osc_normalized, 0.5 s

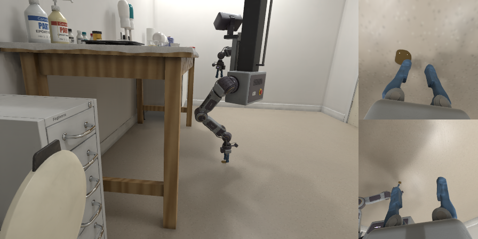R 380 -278 612, 0 0 -100, 0 -100 0, 72. L 48 93 41, -4 -5 -100, -75 67 0, 29. Base. Camera -626 1457 765, 62 -74 -28, -76 -65 3

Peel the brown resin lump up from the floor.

[0.000, 0.000, 0.000, 0.000, 0.000, 0.000, -1.00, 0.091, -0.101, -0.031, 0.000, 0.000, -0.059, -0.55, 0.000, 0.000, 0.000]
